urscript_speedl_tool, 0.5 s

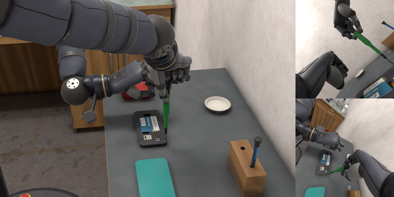R 37 467 711, 8 100 2, 26 -4 96, 1, tips 14 38 124, 15 62 125, 7 45 62, -10 43 56, -21 40 52. L 38 528 831, 85 49 20, -51 86 5, 0, tips 21 -44 81, 17 -48 124, 6 -44 74, -10 -40 66, -23 -38 60. Base. Camera 1489, 0 56 83, 100 1 0

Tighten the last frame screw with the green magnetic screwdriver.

speedl(in_tool([-0.006, 0.003, 0.000, -0.13, 0.07, -1.61]), a=5) # right
rq_move(255) # right
set_thumb([0.000, 0.000, 0.000]) # right
set_index([0.000, 0.000, 0.000]) # right
set_middle([0.000, 0.000, 0.000]) # right
set_ring([0.000, 0.000, 0.000]) # right
set_little([0.000, 0.000, 0.000]) # right
speedl(in_tool([0.000, 0.000, 0.000, 0.00, 0.00, 0.00]), a=5) # left
rq_move(255) # left
set_thumb([0.000, 0.000, 0.000]) # left
set_index([0.000, 0.000, 0.000]) # left
set_middle([0.000, 0.000, 0.000]) # left
set_ring([0.000, 0.000, 0.000]) # left
set_little([0.000, 0.000, 0.000]) # left
set_base([0.000, 0.000, 0.000])
